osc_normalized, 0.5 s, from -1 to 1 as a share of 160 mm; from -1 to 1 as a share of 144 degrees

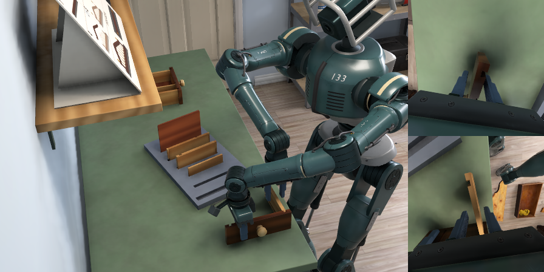R 388 86 72, 1 0 -100, -96 28 -1, 36. L 547 122 38, -5 1 -100, -29 -96 1, 36. Base. Camera 1258 1126 1281, -42 -70 -58, -83 55 -6

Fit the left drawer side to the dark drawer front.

[0.103, -0.646, 0.263, -0.001, 0.003, 0.207, 0.34, -0.084, 0.021, 0.256, 0.001, -0.003, 0.000, 0.35, 0.000, 0.000, 0.000]
